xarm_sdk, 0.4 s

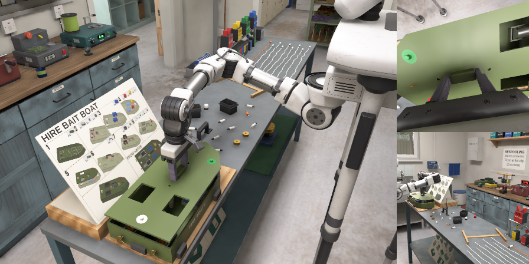R 590 344 124, 0 -2 -100, 0 100 -2, 56. Base. Camera 164 1028 790, 39 -74 -55, -89 -45 -2
arm.set_servo_cartesian([589.6, 344.1, 123.7, -179.1, 0.2, -179.9])
arm.set_gripper_position(430)
base.move(0.0, 0.0, 0.0)

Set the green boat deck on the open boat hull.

arm.set_servo_cartesian([591.8, 344.7, 118.2, -179.3, 0.2, -179.9])
arm.set_gripper_position(353)
base.move(0.0, -0.1, 0.0)
